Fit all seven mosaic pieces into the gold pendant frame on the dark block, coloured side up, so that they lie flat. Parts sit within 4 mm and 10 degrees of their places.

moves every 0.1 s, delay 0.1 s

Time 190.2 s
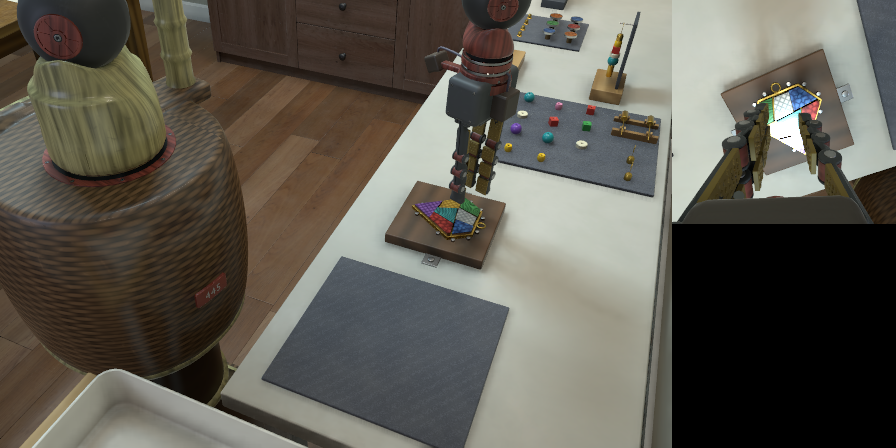C540 R549636439500600500428500430034e479487440

R497472500500500500540
R498480500500500500540
R498488500500500500532
R498492500
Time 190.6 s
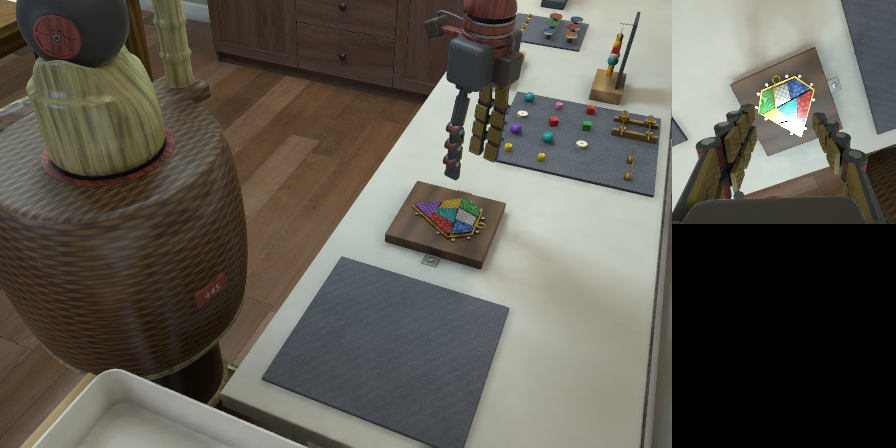C540 R548626439500600500428500430063e472482440

hold
hold
hold
hold
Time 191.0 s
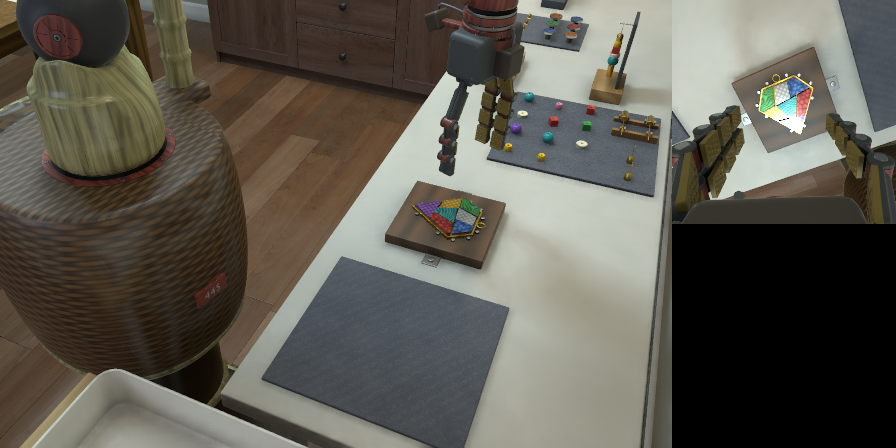C540 R548623439500600500428500430090e471481440

hold
R499498500
hold
hold
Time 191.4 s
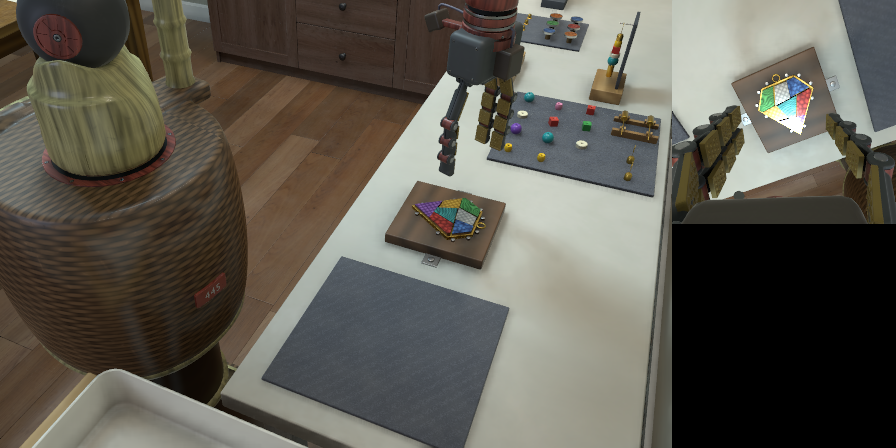C540 R548623439500600500428500430090e471481440

hold
hold
hold
hold
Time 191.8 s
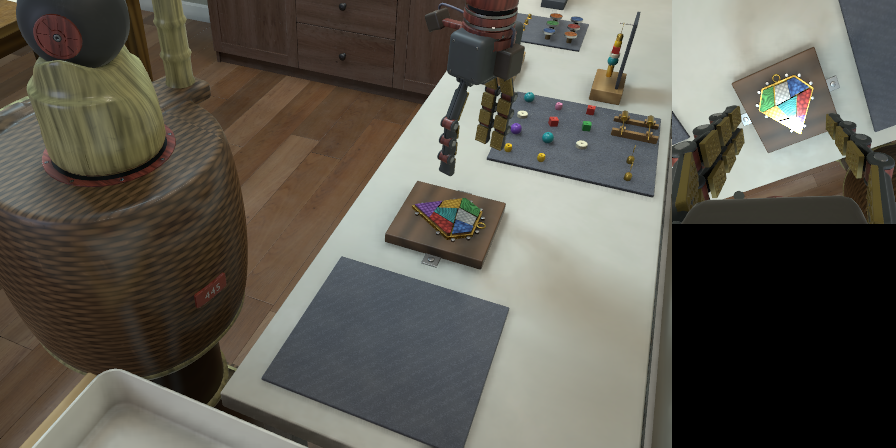C540 R548623439500600500428500430090e471481440

done
